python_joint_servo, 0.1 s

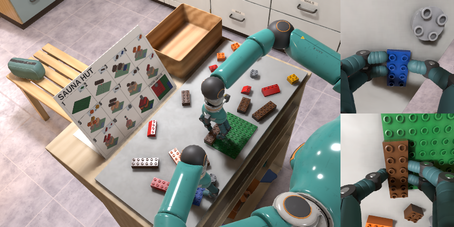R joints 125 38 -83 95 103 -84 -97, 460 31 900, -1 1 -100, -100 -2 1, 25, tips 0 -21 144, 12 21 145, -12 21 146. L joints 113 91 -83 135 -82 79 -94, 376 246 873, 0 0 -100, -95 -31 0, 26, tips 0 23 129, 12 -20 130, -12 -20 131. Torso joints 383. Base. Camera 46 583 1951, 45 -40 -80, -77 -63 -13
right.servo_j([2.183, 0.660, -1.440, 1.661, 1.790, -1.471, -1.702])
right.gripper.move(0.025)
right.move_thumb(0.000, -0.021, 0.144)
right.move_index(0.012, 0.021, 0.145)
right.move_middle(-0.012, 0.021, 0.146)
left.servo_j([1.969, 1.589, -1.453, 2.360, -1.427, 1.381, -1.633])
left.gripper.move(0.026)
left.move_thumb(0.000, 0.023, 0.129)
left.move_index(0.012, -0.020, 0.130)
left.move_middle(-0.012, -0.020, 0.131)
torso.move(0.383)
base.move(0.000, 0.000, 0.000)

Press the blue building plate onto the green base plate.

right.servo_j([2.162, 0.647, -1.456, 1.654, 1.777, -1.458, -1.704])
right.gripper.move(0.011)
right.move_thumb(0.000, 0.002, 0.134)
right.move_index(0.012, 0.002, 0.139)
right.move_middle(-0.012, 0.003, 0.140)
left.servo_j([1.969, 1.589, -1.453, 2.355, -1.425, 1.381, -1.637])
left.gripper.move(0.012)
left.move_thumb(0.000, 0.020, 0.128)
left.move_index(0.012, -0.019, 0.130)
left.move_middle(-0.012, -0.018, 0.130)
